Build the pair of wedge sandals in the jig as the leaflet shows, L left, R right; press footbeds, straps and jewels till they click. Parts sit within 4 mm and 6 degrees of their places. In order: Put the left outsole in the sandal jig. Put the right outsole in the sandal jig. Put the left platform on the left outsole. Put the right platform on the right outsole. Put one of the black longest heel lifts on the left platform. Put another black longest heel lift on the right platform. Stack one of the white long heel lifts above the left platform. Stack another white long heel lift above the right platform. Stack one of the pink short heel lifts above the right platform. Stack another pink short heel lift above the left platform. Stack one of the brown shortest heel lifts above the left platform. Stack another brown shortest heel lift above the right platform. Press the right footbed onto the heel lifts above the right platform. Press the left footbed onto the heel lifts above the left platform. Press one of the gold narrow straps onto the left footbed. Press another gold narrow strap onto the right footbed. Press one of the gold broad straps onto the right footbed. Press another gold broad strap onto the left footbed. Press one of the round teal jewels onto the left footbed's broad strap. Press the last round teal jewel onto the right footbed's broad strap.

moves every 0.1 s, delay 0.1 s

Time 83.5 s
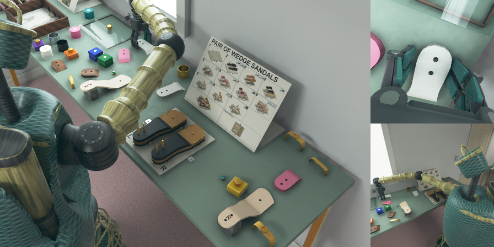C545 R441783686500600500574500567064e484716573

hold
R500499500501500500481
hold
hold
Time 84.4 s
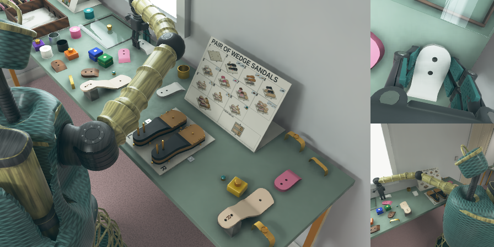C545 R441782686500600501574499567057e484715573

R497467493e504485496
R493459484e510481492
R488460469499499500500e520477485
R483467455499495500500e528479481
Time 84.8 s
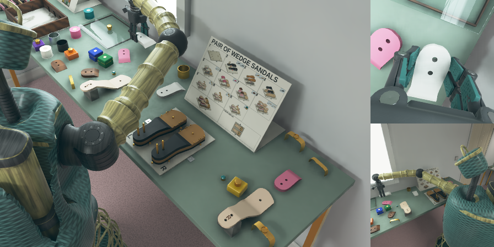C545 R439768681500600501574499567057e486709571

R480478446499485500500e532485478
R478487443499474500500e530490479
R479494445498468500500e526495481
R479496448498465500500e522499484
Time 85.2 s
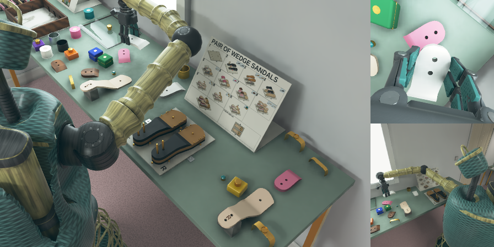C545 R429759655501600502547498588057e502701559

R480499450498464501500e519500486
R481500451498463501500e516501488
R481501451498463500500e514504490
R480500451499464500500e512503491
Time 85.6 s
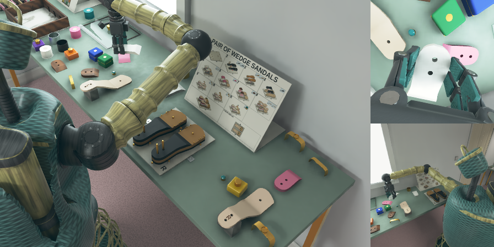C545 R420759633500600501494499600057e510701553

R481500451499467500500e511501491
R481500452499471500500e508500493
R483500459498478500500e506501495
R486501467498484500500e504501497
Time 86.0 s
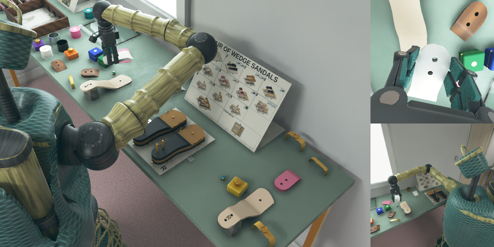C545 R412758615501600501456499590057e513701550

R491503477499491500500e503501498
R494504485499496500500
hold
hold
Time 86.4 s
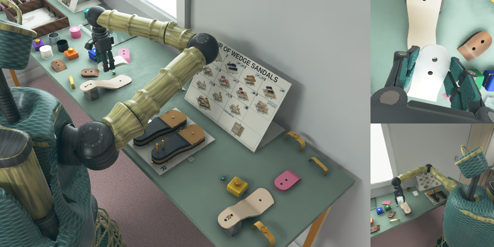C545 R409760606501600500445500584057e515701549

R499500500
hold
hold
hold
B499500497
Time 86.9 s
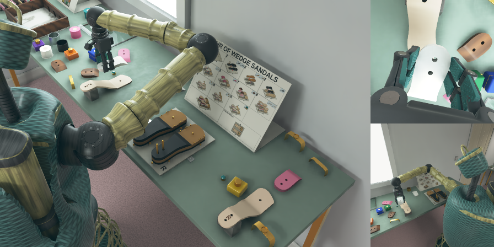C545 R409760606500600499445501584057e514702549

B498500489
B496500477
R502499499501500501500 B494500465
B492500454
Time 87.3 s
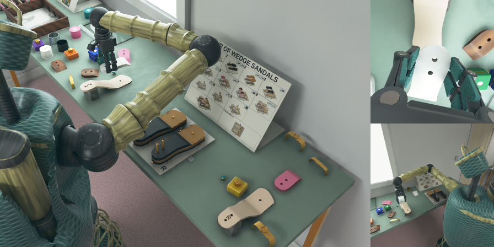C545 R416760603501600499449501586057e521702538

B490501444
R500499499 B488501436
B487501431
R500499499 B486501427
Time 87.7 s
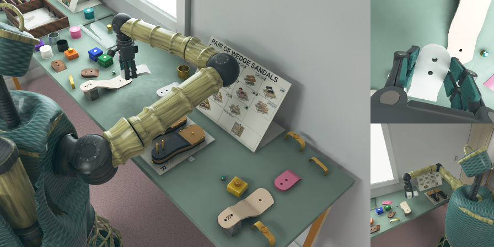C545 R440760590500600500463500593057e532702512

B486501424
B486501424
B486501426
B486501431
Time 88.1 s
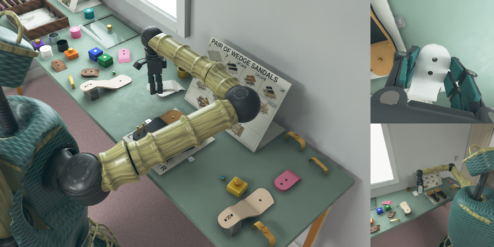C545 R470760564500600500485500599057e543702468

B488501436
B489501443
B491500452
R499500501 B493500463
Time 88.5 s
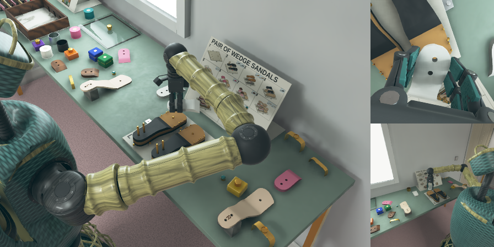C545 R491760537500600500505500600057e543702428

B495500474
R499500502 B497500486
hold
R499500502499500500500
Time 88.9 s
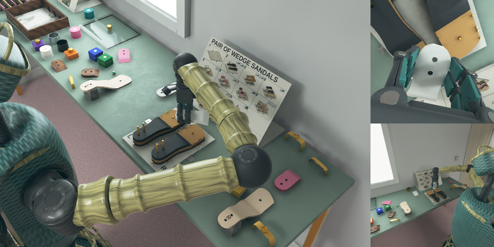C545 R498760524500600501513500599057e541702411

hold
hold
hold
R500493500
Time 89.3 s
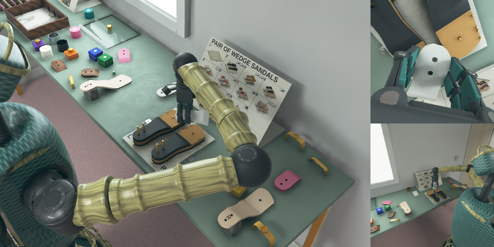C545 R498760525500600500513500599057e541701412

R497486500500499500500
R486484496500496500500
R474488493500491500500e498495504
R463493490500481500500e499499506
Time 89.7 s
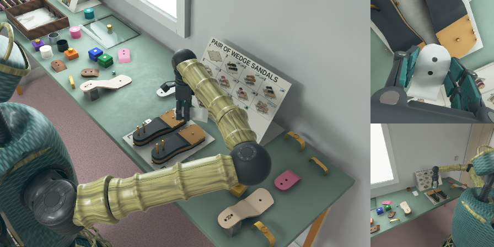C545 R494755524500600500509500600057e540698412

R456498487500473500500e498498509
R455500486500469500500e498500511
R456499487500469501500e498501513
R459500488499471501500e497500516
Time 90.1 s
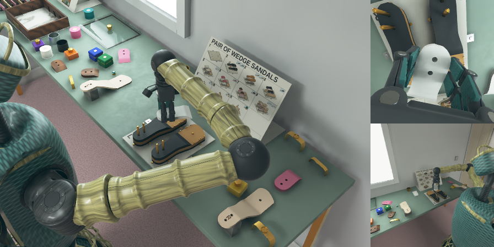C545 R475753519501600500468500595057e539698417

R462501489499475501500e497500516
R466501491500481500500e497498514
R472501492500487500500e498499512
R481504495500493501500
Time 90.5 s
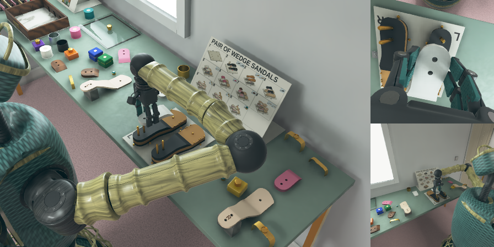C545 R459754514501600500438500579057e538697423

R491507498
R497505499
hold
hold
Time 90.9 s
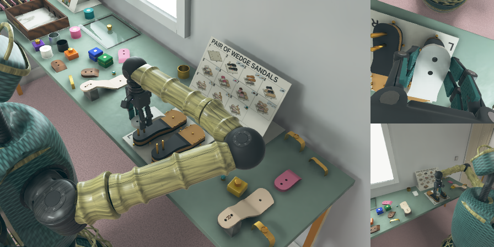C545 R456756513500600500435500576057e538698425

hold
R499503501
R499506501
R499507501
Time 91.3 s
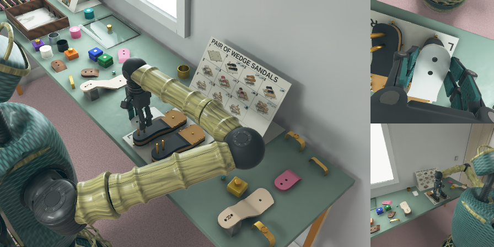C545 R455757513500600500436500577057e538698425

R499508500
R499509500
R500510500e501507502
R500514501e502510502
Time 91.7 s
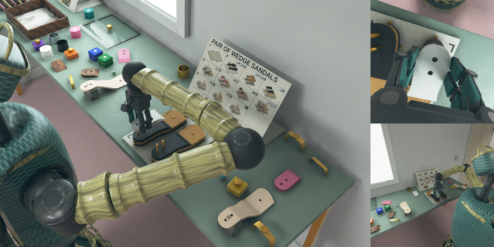C545 R455761513500600500436500577057e538700426

R500518501e502510502
R500517500e501509502
R500515500e501509502
R500513500e501506501
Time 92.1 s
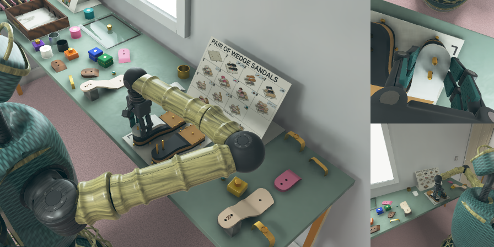C545 R455768513500600500436500577057e539705426

R500509500e500505502
R499504500
hold
R500500500
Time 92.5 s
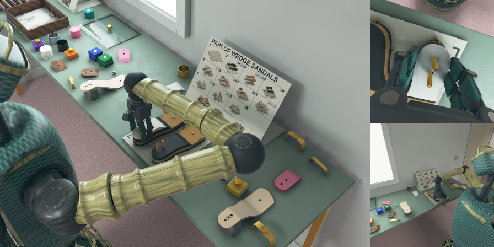C545 R455771513500600500436500576057e539706427

hold
hold
R500500500500500499500
R500500500500500499514
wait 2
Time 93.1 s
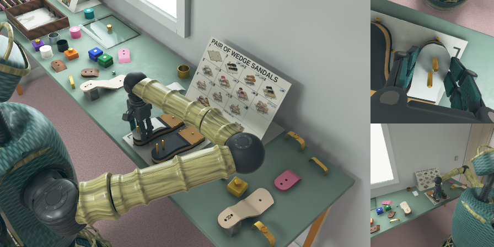C545 R455771513500600500436500576057e539706427

hold
R499495500
R499488500
R500478504e498490500
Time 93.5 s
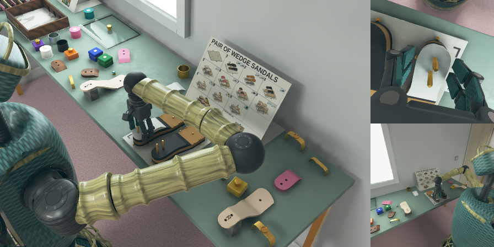C545 R455770513500600500436500576071e539705427

R502469512e497487503
R506468526e493486513
R510475541e491489523
R512486551500502500503e490495530
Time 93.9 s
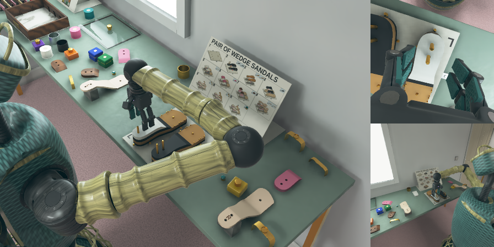C545 R457758519500600500436500577071e537700429

R514494556500503500500e489499534
R515499557501503500500e488501534
R514501557501503500500e487502534
R514501557501504499500e485503536
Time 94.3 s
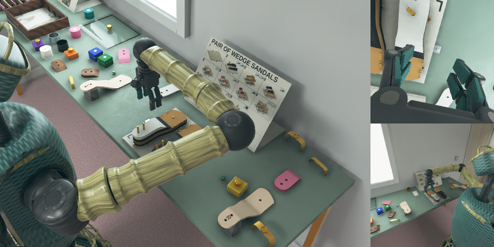C545 R464755546500600500439500579074e531699448

R514501558501504499500e483503537
R513503556501503499500e482504536
R512506553501502499503e482506534
R511513546501502500500e484509530
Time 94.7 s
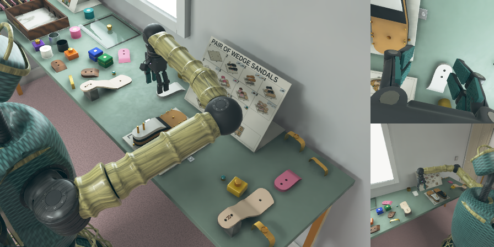C545 R470755567500600499442500582074e525700460

R510520538e487512525
R508525528e491514518
R505530518e495515512
R502528509e499515506
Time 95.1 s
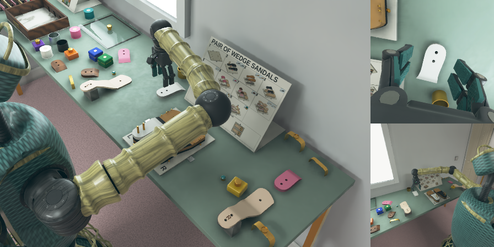C545 R474763584499600499444500583077e519705472

R501520503e501511502
R500512500501500499500e501507501
R500505500e501502499
hold
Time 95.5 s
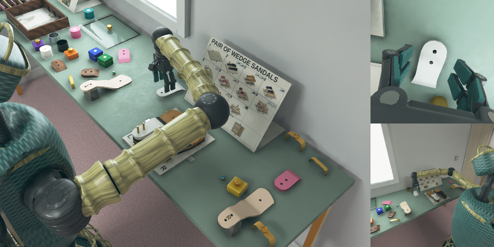C545 R475772587500600500444500583077e519710474

hold
hold
hold
R500505500
R500511500
